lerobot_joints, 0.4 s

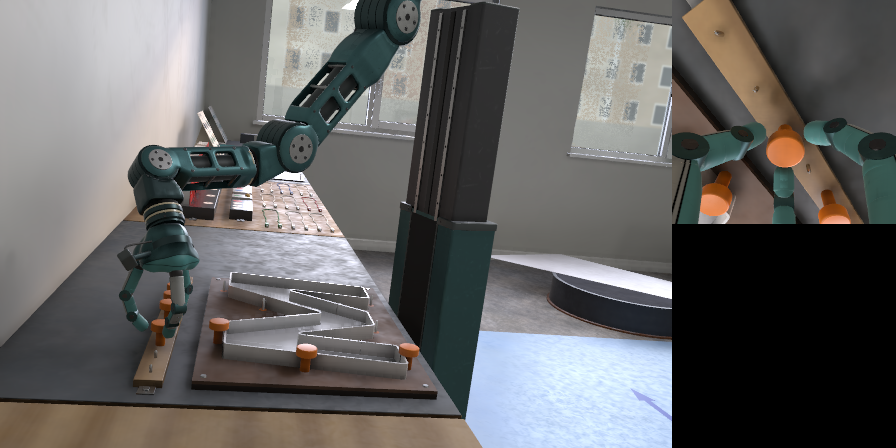R joints -18 34 53 40 -85 91, 518 220 49, 0 0 -100, 26 -97 0, 39, tips 0 -26 152, 24 14 152, -25 14 152. Torso joints 808. Base. Camera 673 1214 422, -39 -90 -19, -92 38 11
{"j1.pos": -18.4, "j2.pos": 34.0, "j3.pos": 53.0, "j4.pos": 40.1, "j5.pos": -85.3, "j6.pos": 90.6, "grip.pos": 26, "thumb_x.pos": 0.0, "thumb_y.pos": -26.2, "thumb_z.pos": 152.3, "index_x.pos": 24.4, "index_y.pos": 14.1, "index_z.pos": 152.1, "middle_x.pos": -25.0, "middle_y.pos": 14.4, "middle_z.pos": 152.0, "t1.pos": 807.6, "forward.pos": 0.0, "left.pos": 0.0, "turn_left.pos": 0.0}

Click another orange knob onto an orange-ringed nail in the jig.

{"j1.pos": -18.4, "j2.pos": 34.1, "j3.pos": 52.5, "j4.pos": 40.1, "j5.pos": -85.0, "j6.pos": 90.3, "grip.pos": 19, "thumb_x.pos": 0.0, "thumb_y.pos": -19.5, "thumb_z.pos": 152.3, "index_x.pos": 19.4, "index_y.pos": 11.5, "index_z.pos": 152.1, "middle_x.pos": -21.1, "middle_y.pos": 11.9, "middle_z.pos": 152.0, "t1.pos": 807.6, "forward.pos": -0.2, "left.pos": 0.0, "turn_left.pos": 0.0}
